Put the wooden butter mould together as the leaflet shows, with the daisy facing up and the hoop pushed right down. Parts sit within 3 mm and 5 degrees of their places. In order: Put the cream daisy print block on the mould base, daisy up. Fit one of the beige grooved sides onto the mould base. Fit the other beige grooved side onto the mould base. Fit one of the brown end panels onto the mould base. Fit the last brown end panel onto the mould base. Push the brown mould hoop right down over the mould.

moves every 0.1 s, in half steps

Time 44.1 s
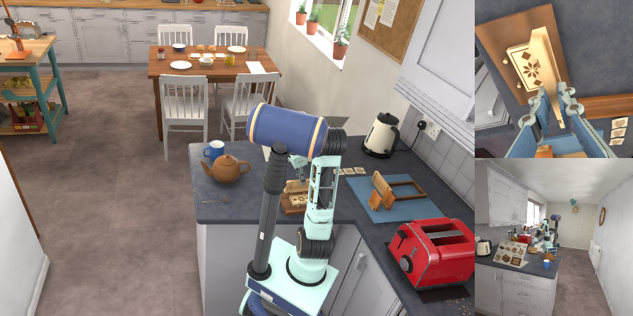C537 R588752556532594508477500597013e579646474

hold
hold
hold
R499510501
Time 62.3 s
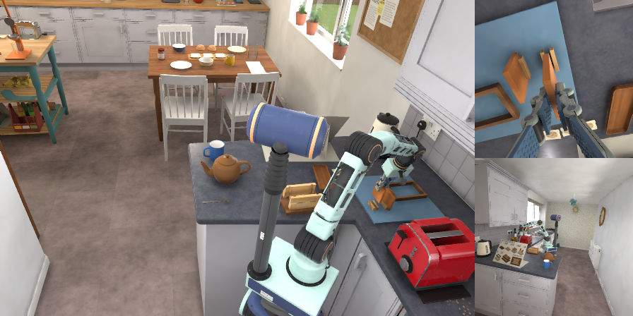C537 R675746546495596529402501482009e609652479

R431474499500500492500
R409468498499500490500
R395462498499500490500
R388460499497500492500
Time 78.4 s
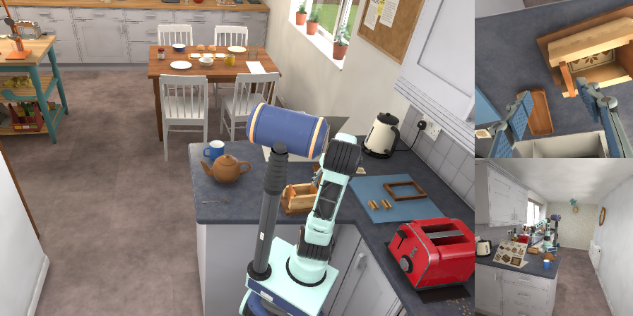C537 R613744547503595531401507487075e583642450

R609494529499544493540
R622498530503548500540
R623500532504548504534
R622500533507550504500e526516573
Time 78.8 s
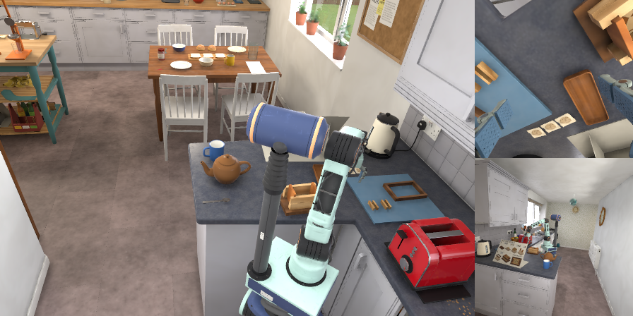C537 R638743554514595527403508522132e587644464

R623500532509550503500
R622500533510548504500
R626500532510548504500
R625500533511548506500
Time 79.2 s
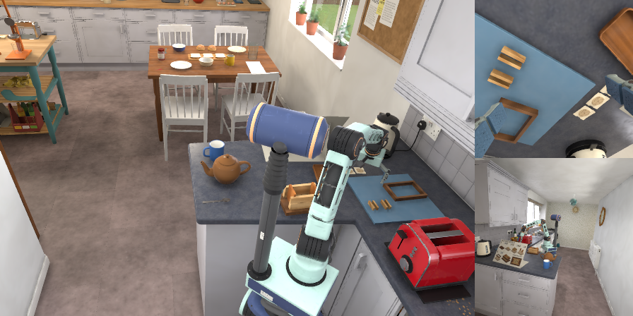C537 R665743561519595526417501556138e595649481

R625500533513548504500
R625502533513548504500
R622502533513548504500
R622510533510548501500
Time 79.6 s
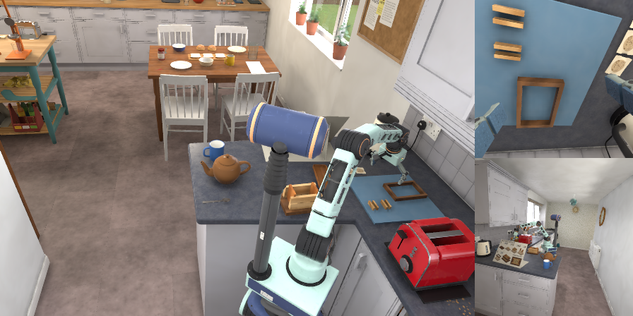C537 R692743568524594526443492582138e608661495

R619524530506546497500
R602542528497542492500
R584554523491536486500
R558550518491524486500
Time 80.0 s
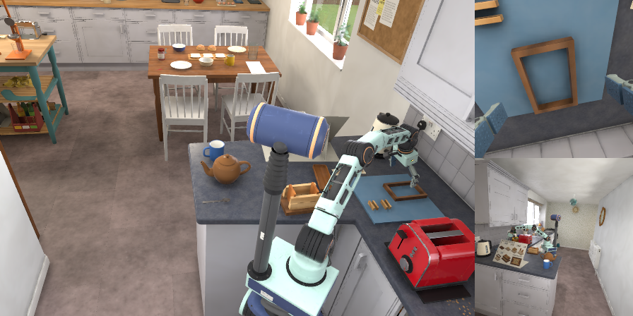C537 R712749573532593517469494595138e621681509

R534536511494514489500
R514516503496506493500
R503504503499502496500
hold
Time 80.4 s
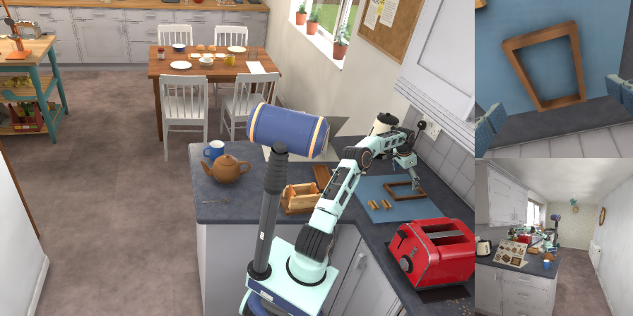C537 R719756575540591508478500598138e623688513

hold
R507520501
R517542503
R524560504
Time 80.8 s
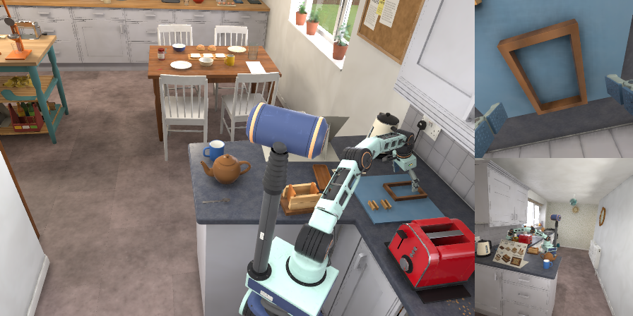C537 R720758575540591509478500598138e624690514

R525564503
R521556504
R518540504
R509520503
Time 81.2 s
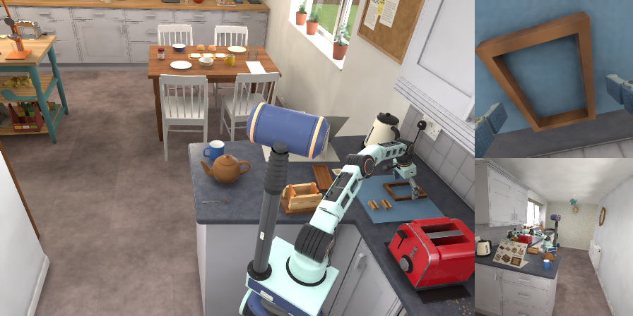C537 R725772576540591508479500598138e629698515

R503506500
hold
R500500500500500500464
hold
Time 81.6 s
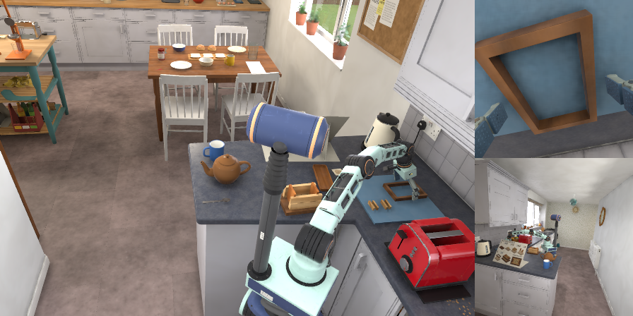C537 R726772576540591509478500598138e630699515

hold
hold
hold
hold
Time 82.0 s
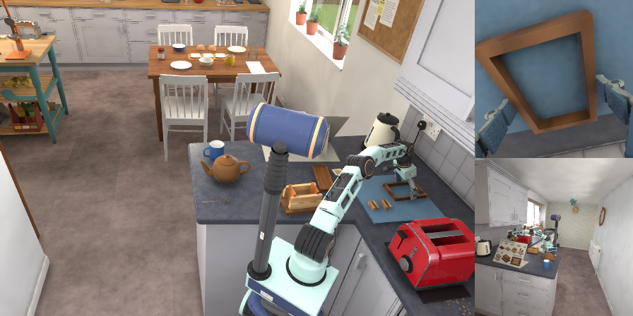C537 R726772576540591509478500598113e630699515

R500498500
R499484499
R497466497503498497500
R494446494507498493500
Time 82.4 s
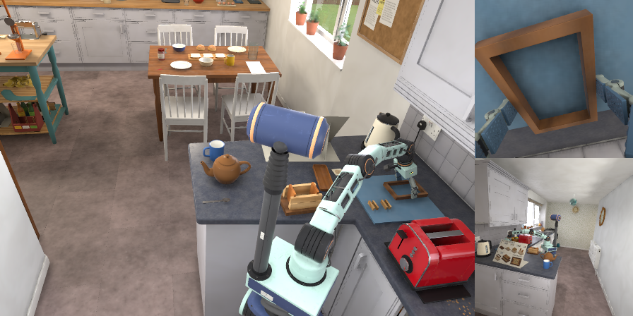C537 R726769576541591510478500598113e628696515

R491436494510498490500
R491446494508500491500e465452493
R494464494504500493500
R499482499
